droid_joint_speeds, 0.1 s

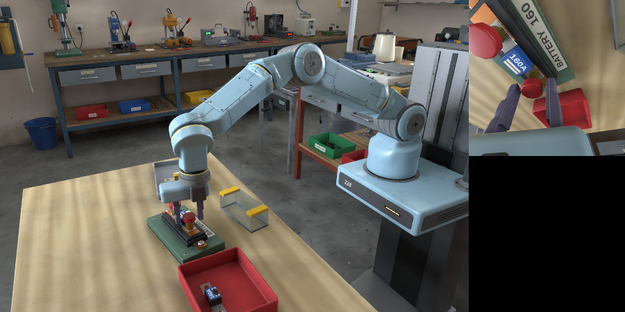R joints 4 57 17 60 -37 76 -89, 723 45 928, -1 1 -100, -99 17 1, 40. Torso joints 527. Base. Camera 946 729 1399, -38 -82 -42, -90 43 -2

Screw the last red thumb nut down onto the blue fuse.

[0.19, 0.04, 0.33, 0.03, -0.33, 0.00, -1.77, 0.44, 0.000, 0.000, 0.000, 0.00]
